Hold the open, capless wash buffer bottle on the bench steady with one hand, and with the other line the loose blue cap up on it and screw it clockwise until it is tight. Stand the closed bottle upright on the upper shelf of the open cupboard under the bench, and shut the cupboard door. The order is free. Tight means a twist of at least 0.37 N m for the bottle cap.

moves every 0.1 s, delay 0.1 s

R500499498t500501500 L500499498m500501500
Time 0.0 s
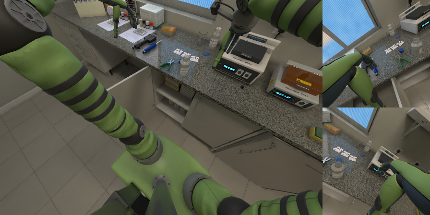C560 R564573356500600500562500579118t515472641i523610644m506610644e578521243 L451574415500600500438500421118t515527641i523390644m506390644e436521302

R500503500502499502500t500504502i500495500m500495500 L507501500500498500500t500495502i500506500m500506500
R499509504504497506500t500505502 L518503502500494500500t500489502i500512500m500512500
R499516508507495511500t500506502i500495500m500495500 L531507505500489500500t500489502i500512500m500512500
R498522512509493514500t500503501i500500501m500501500 L540509508501485500500t500491503i500512500m500512500
R498525514511491516500t500509503i500494501m500497500 L546512510501483500500t500490500i500512500m500512500
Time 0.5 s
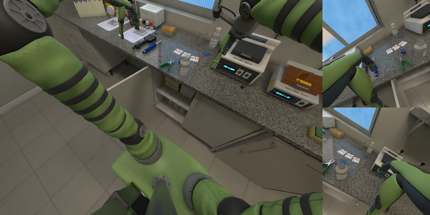C560 R562578359489599506557501582111t515479643i523605644m506605644e581521241 L460576417500600499448500415098t515516644i523404644m506404644e437521302

R497527515512491517500t500500499i500497500 L550512511501481500500i500512500m500512500
R497528515512491518500t500507502i500495500 L553513511500480500500t500495498i500511500m500511500
R497529516512491519500t500516503i499490501m500494500 L554513511500480500500t500495500i500505500m500505500
R497530516512490519500t500497499i500501500m500499500 L554513511501480500500t500493499i500504500m500504500
R496530516513490519500i500504499m500501500 L554514511501480500500t500491499
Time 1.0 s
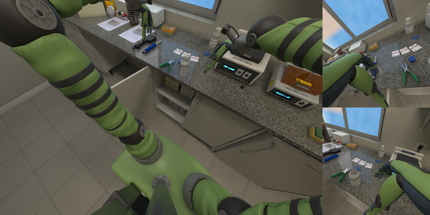C560 R559591368461590520544499590091t515491646i523596645m506600644e589524240 L483583422499600499475499403074t515506644i523417644m506417644e441521309

R496530516513492518500 L554514511501480500500t500493501
R496530517513495518500 L553513512501480499500t500499501i500504500m500502500
R495529516513501518500 L553513512501480499500t500491502i499509499m500505499
R494527514512508516500 L553513512501480500500t500498500i500501500m500501500
R492523511510514515500 L553514511500480500500t500491501i500503499m500502499
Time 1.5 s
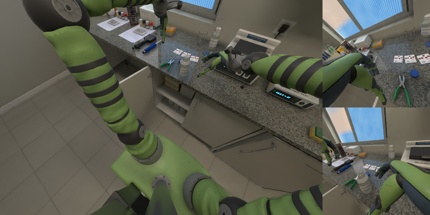C560 R556603376438571534542493590108t515480643i523602644m506603644e600531247 L507589428500600500506500400059t515497646i522425643m506422643e447525327

R491521509509517513500 L552516511500480500500t500503499i501494500m500497500
R493520509509519512500 L549523511501481500500
R493520509509519512500 L545531510501483500500
R493520510508519512500 L538538508501486500500
R492520510508519512500 L533543506500489500500
